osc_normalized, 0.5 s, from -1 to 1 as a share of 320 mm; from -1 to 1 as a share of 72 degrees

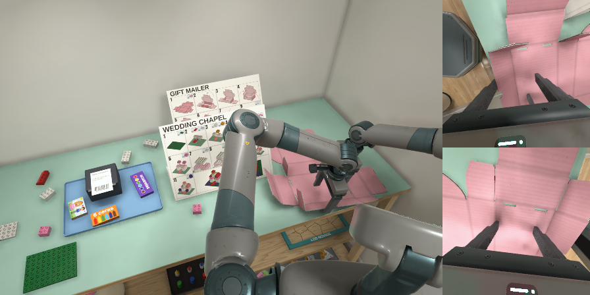R 682 -105 17, -6 19 -98, -96 -29 0, 96. L 573 -54 43, 15 4 -99, 95 27 15, 104. Base. Camera -167 222 987, 71 10 -70, 13 -99 -1

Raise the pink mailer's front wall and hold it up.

[0.000, 0.000, 0.000, 0.000, 0.000, 0.000, -0.50, 0.104, 0.029, 0.044, -0.014, 0.056, 0.000, -0.62, 0.000, 0.000, 0.000]
